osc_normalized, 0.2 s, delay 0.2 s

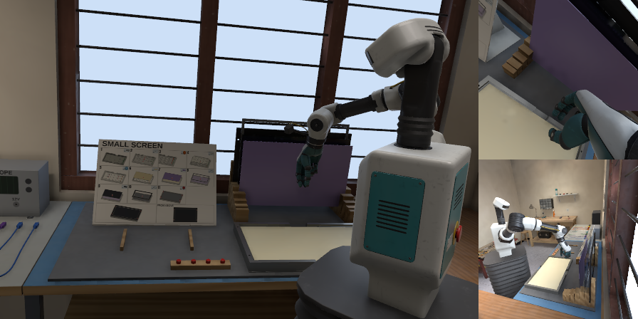R 427 -429 1017, -26 25 -93, 67 -65 -36, 23, tips 15 28 125, 24 66 125, 6 66 125, -10 40 66, -21 39 60. Base. Camera -171 829 1433, 56 -79 -25, -80 -59 8

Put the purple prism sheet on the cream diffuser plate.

[0.098, -0.120, 0.121, -0.148, -0.158, 0.000, 0.65, 0.001, 0.033, -0.009, -0.006, -0.008, 0.000, 0.000, -0.007, 0.000, 0.000, 0.000, 0.000, -0.001, 0.000, -0.007, 0.000, 0.000, 0.000]
